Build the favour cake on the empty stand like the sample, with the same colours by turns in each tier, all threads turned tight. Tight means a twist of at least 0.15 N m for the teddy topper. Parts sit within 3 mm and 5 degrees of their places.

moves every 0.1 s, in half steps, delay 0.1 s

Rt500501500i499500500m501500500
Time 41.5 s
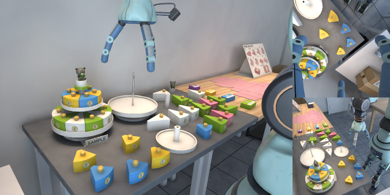C519 R495524394500600501445500416142t500418647i571541647m429541647e561433344

R512508508500504500500t500512500i490494500m510494500
R529518522498508499500
R542526532498514499500t500511499i491495499m509495499
R548532539500522500500t500507499i491495499m509495499
R550532539503528499500t500506500i490495500m510495500
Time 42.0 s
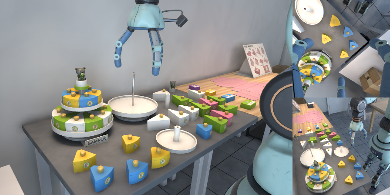C519 R502528399500600500438499421122t500431647i560535647m440534647e560433344

R550532539501532498500t500505500i490494500m510494500
R550534539500534500500t500506500i489494500m511494500
R550534539500536500500t500507500i490494500m510494500
R550532539501538498500t500508500i490494500m510494500
R550532539501540498500t500508500i490494500m510494500
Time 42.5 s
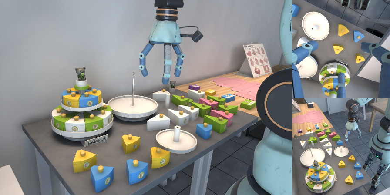C519 R516537410499600499417499445092t500441646i545526647m455526647e558434346

R548532539503542499500t500508500i490494500m510494500
R550534539503544499500t500509500i490494500m510494500
R551534537501542498500t500509500i490494500m510494500
R550532539501544498500t500512500i490494500m510494500
R548532539501546498500t500512500i489494500m511494500
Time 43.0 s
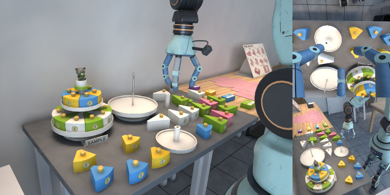C519 R530546421500600500402500482061t500454647i530518647m470518647e555435353

R547530538501544498500t500512500i491495500m509495500
R547530538502544501500t500512500i495497500m505497500
R547532536502544501500t500512500i497498500m503498500
R549532537501544498500t500502500i496498499m504498499
R548532539501544498500t500508497i487492494m513492494
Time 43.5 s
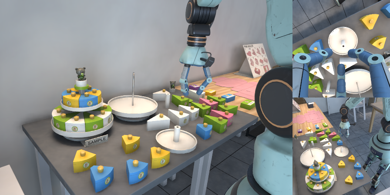C519 R543555432499600500403499525034t500473647i521512647m479512647e554438364

R550532539501544498500t500503499i496498499m504498499
R550532539501544498500t500510497i491495496m509495496
R550532539500542500500t500501502i507504503m493504503
R550534539502542501500
R550534539503540499500
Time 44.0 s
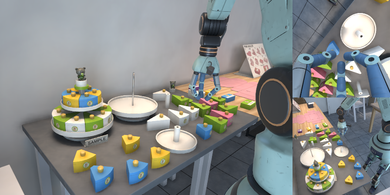C519 R557564443499600499422500562020t500479645i514508644m486508644e556443378

R548532539501538498500
R548532539501536498500
R550532539501534498500
R550532539500532500500
R548532539502528501500
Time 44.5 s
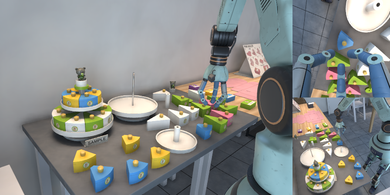C519 R571573454500600499448500586029t500477647i520511646m480511646e561450391

R550534539503524499500
R550534539501516498500
R547530536500508500500
R545528536
R532520525
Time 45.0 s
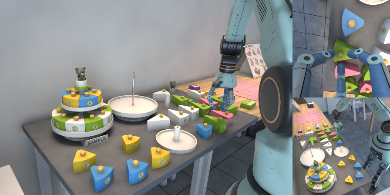C519 R584582465500600499463500593030t500477647i520511646m480511646e568459403

hold
hold
R499500497
hold
R499506502
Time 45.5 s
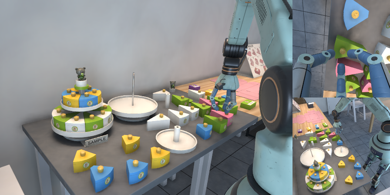C519 R587584467500600500463500593030t500477647i520511646m480511646e571462406

R499526508
R500544513t500506500i496498500m504498500
R501546509
R501540504t500506500i491495500m509495500
R502524501t500506500i496497500m504497500
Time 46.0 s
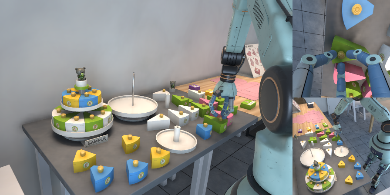C519 R587593469500600499463500593022t500482647i517510647m483510647e571467410

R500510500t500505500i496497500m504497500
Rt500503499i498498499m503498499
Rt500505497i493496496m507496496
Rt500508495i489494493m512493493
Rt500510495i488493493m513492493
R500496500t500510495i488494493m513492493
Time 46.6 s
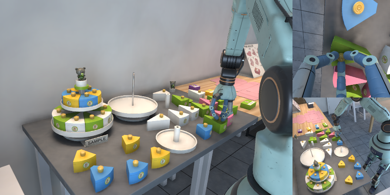C519 R587595469500600500463500593012t500486646i512507646m488507646e572469412

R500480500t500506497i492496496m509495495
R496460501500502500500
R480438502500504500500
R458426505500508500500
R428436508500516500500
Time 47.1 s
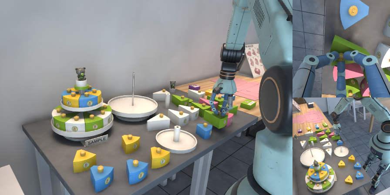C519 R585587469500600500464500593012t500486646i512507646m488507646e570464408

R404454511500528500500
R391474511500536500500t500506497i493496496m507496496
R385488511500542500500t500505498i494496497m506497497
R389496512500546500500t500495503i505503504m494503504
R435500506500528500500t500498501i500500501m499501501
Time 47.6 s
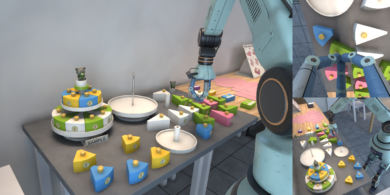C519 R560576472500600500491500600000t500492644i506503643m494503643e558460403

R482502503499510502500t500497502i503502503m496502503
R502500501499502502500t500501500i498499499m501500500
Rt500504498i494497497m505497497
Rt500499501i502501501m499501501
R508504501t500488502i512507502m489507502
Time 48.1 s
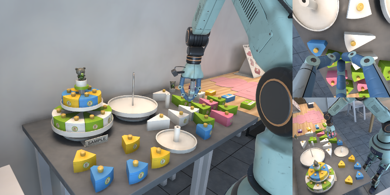C519 R551576472500600500504500600002t500490645i507504645m492505645e554461403

R529516501500498500500t500487502i513508502m488507502
R551530500500496500500m490506501
R571542500500492500500
R580546500500490500500
R568540499t500499500
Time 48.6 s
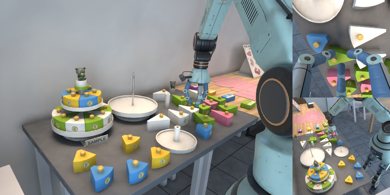C519 R561582473500600500501500600028t500478647i519511646m481511646e559463406

R547528498500496500500
R521512499
hold
hold
hold
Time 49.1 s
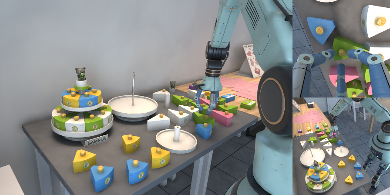C519 R572588472500600500497500600030t500477647i520511647m480512647e564466410

R503516505t500502499i498499499m502499499
R504532506t500505498i494497498m506496498
R503532503t500505500i496498500m504498500
R501522503t500509501i492495501m508495501
R499514502t500501500i499499500m501499500
